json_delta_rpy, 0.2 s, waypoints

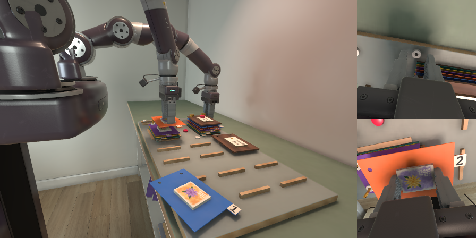R 357 68 99, 1 -1 -100, 0 -100 1, 58. L 609 205 58, -1 0 -100, 0 -100 0, 32. Base. Camera 185 -514 261, 33 91 -26, 94 -34 3

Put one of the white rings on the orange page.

{"right": {"position": {"x": -5.3, "y": 19.8, "z": -1.0}, "rotation": {"roll": 0.8, "pitch": -0.2, "yaw": 0.0}, "grip": 0.58}, "left": {"position": {"x": 0.0, "y": 0.0, "z": -2.0}, "rotation": {"roll": -0.1, "pitch": -0.3, "yaw": 0.1}}, "base": {"forward": 0.0, "left": 0.3, "turn_left": 0.0}}
